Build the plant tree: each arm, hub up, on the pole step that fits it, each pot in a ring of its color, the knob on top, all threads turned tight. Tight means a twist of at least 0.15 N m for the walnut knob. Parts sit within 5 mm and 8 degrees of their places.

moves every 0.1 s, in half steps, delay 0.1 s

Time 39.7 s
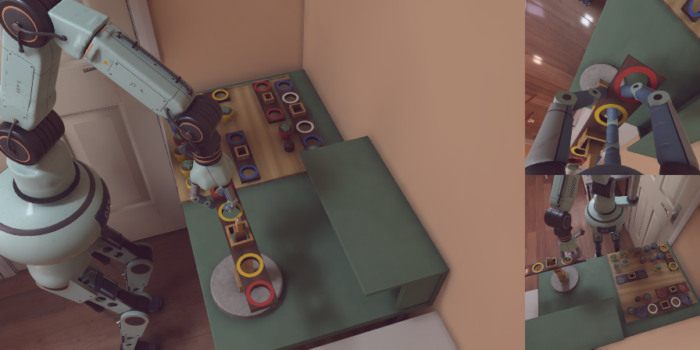C549 R464726425505600497595497530024t500483645i518510645m481511646e392616453

R498542499t500520489i462485472m539486471
R500520500
hold
hold
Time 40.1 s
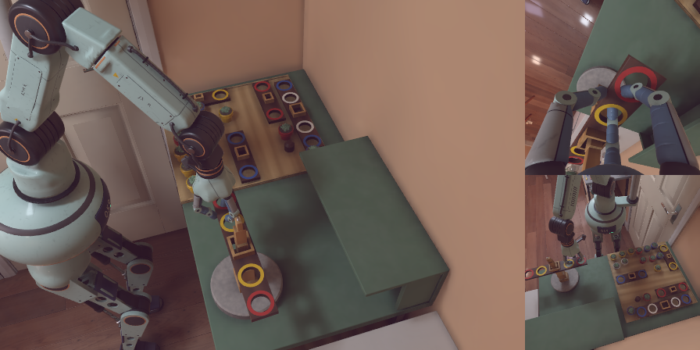C549 R464734425505600497595496530024t500483645i518510645m481511646e397619452

hold
hold
R502508504497502501500t500519490
R505516508
R504516505500502500500
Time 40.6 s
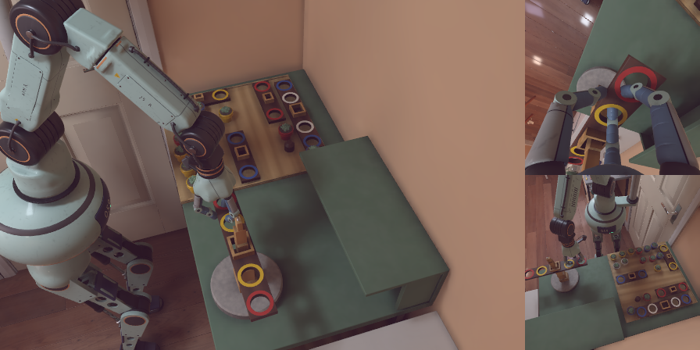C549 R465735425504600496596497529024t500483645i518510645m481511646e397619452

R502514501
R500514500
R499514502
R500508500
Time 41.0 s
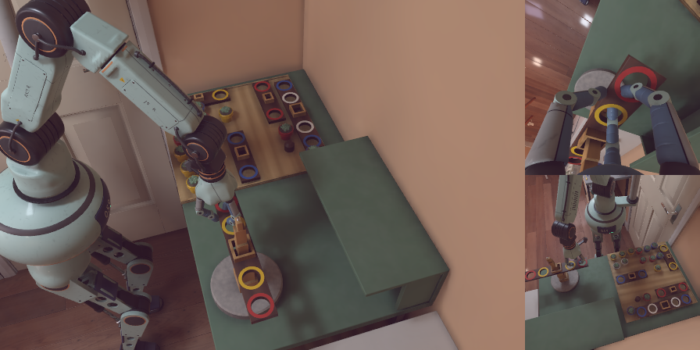C549 R465739426504600497596497528024t500483645i518510645m481511646e400620451

Rt500518490i462486471m540486470
hold
hold
hold
R500514500
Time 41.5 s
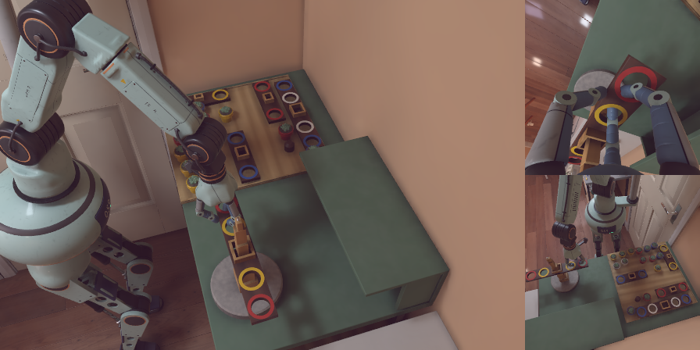C549 R465739426504600497596497528024t500483645i518510645m481511646e400621451

R500530500
R501540498t500517491i461486471m540487470
R501542498
R498532499
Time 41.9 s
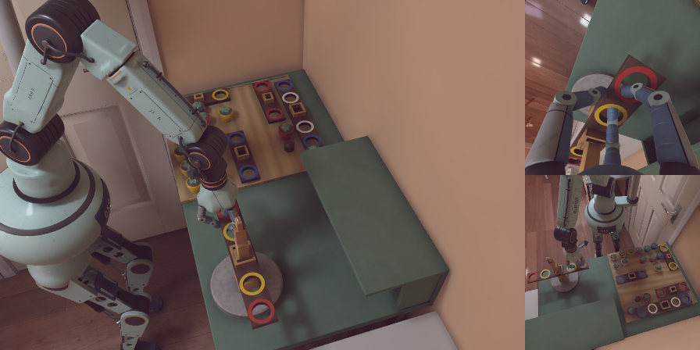C549 R465746425504600497596497528024t500483645i518510645m481511646e403623450

R497520501
R499514502
R500514500
R500510500
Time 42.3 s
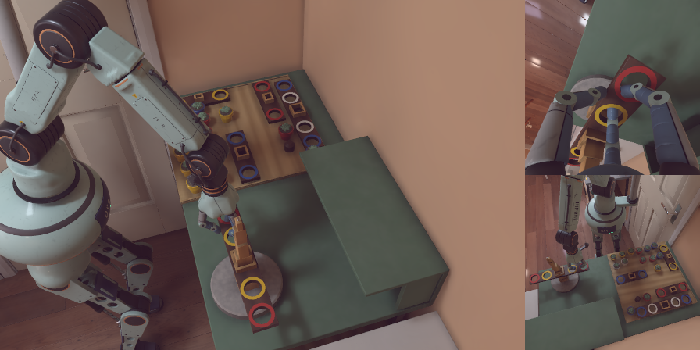C549 R465751425505600496596497528024t500483645i518510645m481511645e407625449

hold
Rt500516492i461487471
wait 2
R500512500
R500526500
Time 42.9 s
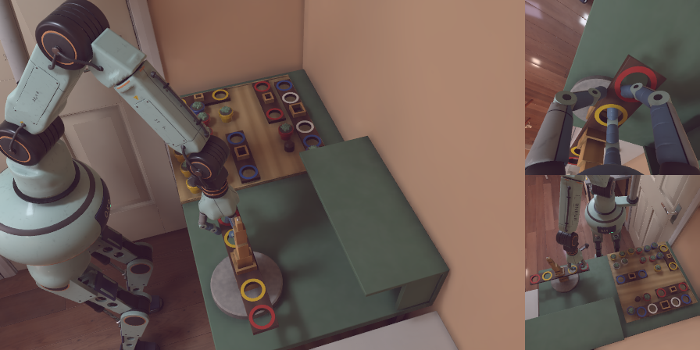C549 R465752425504600497596497528024t500483645i518510645m481511645e407626449

R500534500
R500538500
R501536503
R501540503t500520488i472485482m527484483
